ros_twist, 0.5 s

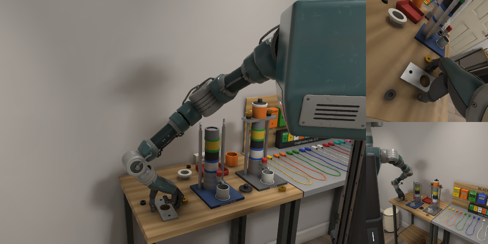R 437 -257 15, 0 0 -100, -83 -55 0, 75, tips 15 2 124, 24 92 126, 6 91 125, -10 41 66, -21 39 59. Base. Camera 169 578 595, 22 -93 -29, -97 -23 -1

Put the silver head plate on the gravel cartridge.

twist: {linear: {x: -0.001, y: 0.001, z: 0.000}, angular: {x: 0.00, y: 0.00, z: 0.00}}
gripper: {position: 0.061}
thumb: {thumb_x: 0.000, thumb_y: 0.016, thumb_z: 0.000}
index: {index_x: 0.000, index_y: -0.016, index_z: 0.000}
middle: {middle_x: 0.000, middle_y: -0.014, middle_z: -0.001}
ring: {ring_x: 0.000, ring_y: 0.000, ring_z: 0.000}
little: {little_x: 0.000, little_y: 0.000, little_z: 0.000}
cmd_vel: {linear: {x: 0.000, y: 0.000}, angular: {z: 0.000}}
